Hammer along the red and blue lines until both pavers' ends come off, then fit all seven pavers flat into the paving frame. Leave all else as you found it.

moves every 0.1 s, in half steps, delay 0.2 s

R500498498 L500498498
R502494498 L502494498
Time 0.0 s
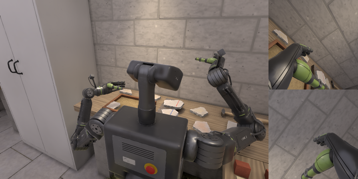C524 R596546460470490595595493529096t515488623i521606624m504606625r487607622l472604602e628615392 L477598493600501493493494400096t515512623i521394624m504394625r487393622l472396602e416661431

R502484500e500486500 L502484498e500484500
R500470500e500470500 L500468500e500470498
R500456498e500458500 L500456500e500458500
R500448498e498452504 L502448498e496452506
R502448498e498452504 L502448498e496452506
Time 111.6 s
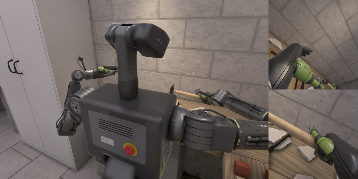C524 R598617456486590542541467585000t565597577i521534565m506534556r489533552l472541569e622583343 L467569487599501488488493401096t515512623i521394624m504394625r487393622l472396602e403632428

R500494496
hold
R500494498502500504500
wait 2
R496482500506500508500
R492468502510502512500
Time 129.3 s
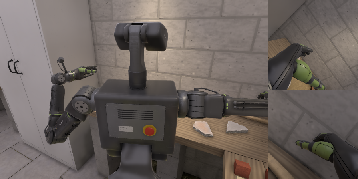C524 R694623462511580559524440577047t565536617i523601624m506597621r488553593l467552584e633573368 L436569491598501522522494403096t515512623i521394624m504394625r487393622l472396602e395632414

Rt490486497i500501500r500499494
Rt494494499r500499495l501499496
hold
R494498502r500500498
R480496507500504500500r500500499 L494502498504502504500
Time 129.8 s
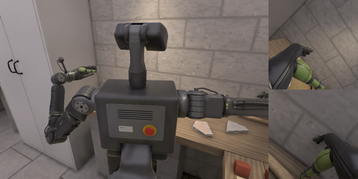C524 R694623462511580559524440577096t517488623i524606624m506606625r490541568l479539560e633573368 L436568491598501522522494403096t515512623i521394624m504394625r487393622l472396602e395632414

R460492513498506502500e495496468 L488506496508506510500
R435488520498510504500 L480512493513508516500
R415486525498514506500 L476516489519512521500
R403486530496516506500 L469522485525516527500
R397486534496516506500 L465526485529518533500
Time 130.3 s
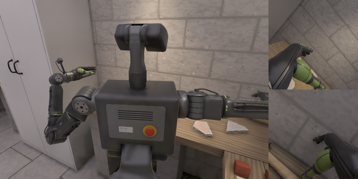C524 R684622465513581557530442576096t515488623i524606624m506606625r490540567l479539560e632573362 L433571489598508518518503402096t515512623i521394624m504394625r487393622l472396602e395632414

R395488534496518506500 L463528483531520537500
R397488532496518506500 L463530481533520539500
R397488532496516506500 L463530479533522539500
R397488534496516506500 L463530479533522539500
R399486534496518508500 L463530479535522539500
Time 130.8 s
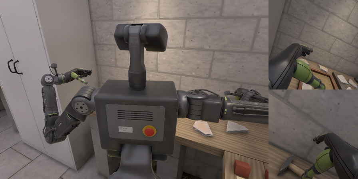C524 R657618473517584552545446572096t515487623i524606624m506606625r490540567l479539560e630574356 L424579484593536506494532406096t515512623i521394624m504394625r487393622l472396602e394631415

R399486534496518508500 L465530479535522541500
R399490532494514506500 L465530477533520541500
R401490532492512506500 L465530477533520539500e482480487
R401492532490506504500 L467532475533522539500e467470463
R401492530488500504500 L467532475533522541500e464470457
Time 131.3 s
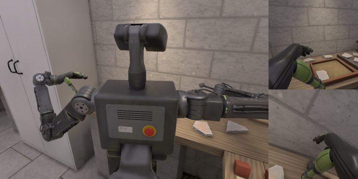C524 R629615481518587546558453566096t515487623i524606624m506606625r490540567l479539560e633575369 L413589477575566506461551424096t515512623i521394624m504394625r487393622l472396602e391627416

R401494528484494505500 L467530475533520539500e469472461
R399496528480490505500 L471526477531520535500e475474461
R399500528478482505500 L477522481525516529500e479478465
R401500528476476505500 L482520487519514523500e485482471
R401502528474474505500 L486514489515510517500e489486476
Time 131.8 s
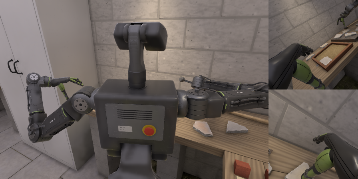C524 R601614489513593534557465574096t515487623i524606624m506606625r490540567l479539560e633574394 L404598471550585516430551450096t515512623i521394624m504394625r487393622l472396602e383620406

R401502528474472505500 L492506492510506512500e491490482
R399504528474470505500 L496502496
R403504526474470505500
R411512523476472505500e457490572
R425522519480478505500e464498557
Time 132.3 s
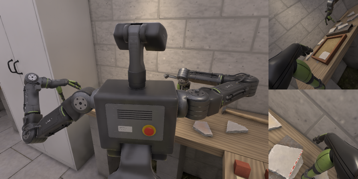C524 R573615495503599512536487592096t515487623i524606624m506606625r490540567l479539560e626571417 L401601469542588522421547460096t515512623i521394624m504394625r487393622l472396602e380617400

R454530512488486504500e479506533
R484532505
R500524498
hold
R502498498
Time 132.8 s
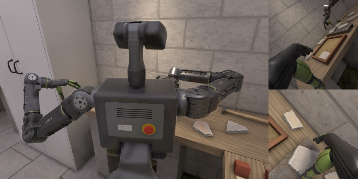C524 R559623498500600500523500597096t515487623i524606624m506606625r490540567l479539560e618571430 L401601470542588522421547460096t515512623i521394624m504394625r487393622l472396602e381617400

hold
hold
hold
R506498498 L504496498
R508500496
L504496498
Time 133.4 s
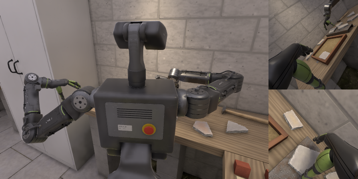C524 R559623498500600500523500597096t515487623i524606624m506606625r490540567l479539560e618572430 L401601470542588521422547460096t515512623i521394624m504394625r487393622l472396602e381617400

hold
hold
R498514496
R496530494
R498536494
